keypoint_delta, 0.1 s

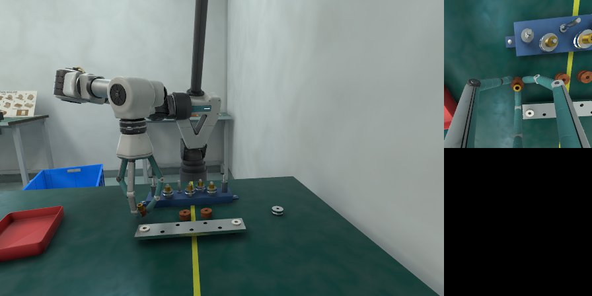R -208 301 562, 0 100 1, 89 1 -45, 25, tips 0 -19 199, 15 9 199, -17 10 199. Base. Camera 329, 0 24 97, 100 0 0

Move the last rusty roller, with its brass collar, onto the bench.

R499517499514499493488499505t500502499i497498499m503498499 B500500500
